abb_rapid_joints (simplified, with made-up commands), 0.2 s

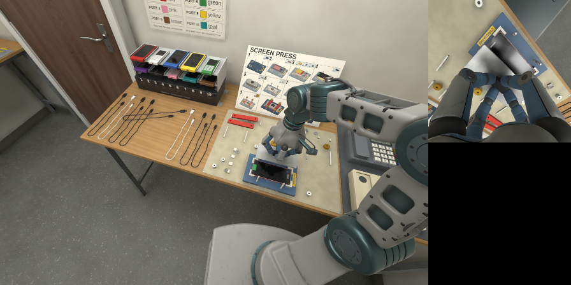R joints 62 -88 6 118 2 56 -56, 433 -11 110, 2 -1 -100, 17 98 0, 28, tips 0 -23 157, 16 0 157, 0 24 157, -16 0 157. Torso joints 532. Base. Camera 13 173 692, 59 8 -80, 13 -99 0
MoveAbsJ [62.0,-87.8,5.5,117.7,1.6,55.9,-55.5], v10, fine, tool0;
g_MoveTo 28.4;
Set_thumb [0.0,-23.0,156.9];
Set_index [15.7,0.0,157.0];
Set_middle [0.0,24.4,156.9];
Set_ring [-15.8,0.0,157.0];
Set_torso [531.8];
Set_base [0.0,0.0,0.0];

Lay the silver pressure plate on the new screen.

MoveAbsJ [63.5,-92.0,4.6,125.5,0.4,49.4,-51.2], v300, fine, tool0;
g_MoveTo 13.4;
Set_thumb [0.0,-11.3,151.5];
Set_index [-2.1,0.0,146.9];
Set_middle [0.0,6.9,149.0];
Set_ring [1.7,0.0,147.4];
Set_base [-0.1,0.0,0.0];
